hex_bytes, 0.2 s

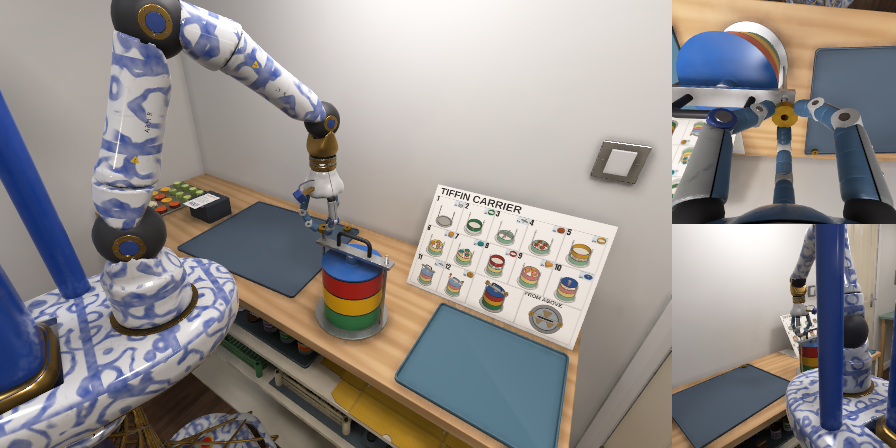R -28 410 709, 0 100 0, -48 0 88, 24, tips 0 -19 147, 18 10 146, -17 10 147. Base. Camera 648, 0 50 87, 100 0 0

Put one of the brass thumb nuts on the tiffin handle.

7FF80182C800800800F08800800800800800800800800800800800800
